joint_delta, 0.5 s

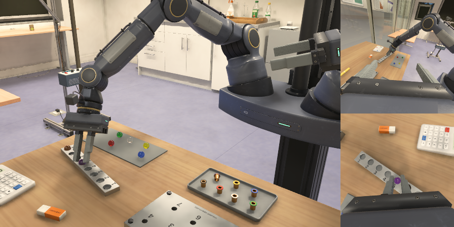R joints -2 64 -32 65 55 39 94, 691 -254 29, 43 30 -85, 57 -82 0, 18. L joints 11 2 -7 128 70 60 51, 396 124 318, 42 -87 -27, -89 -45 5, 110. Torso joints 528. Camera 997 433 447, -63 -68 -37, -73 68 0

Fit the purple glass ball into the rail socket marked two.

R479476486514490506527482
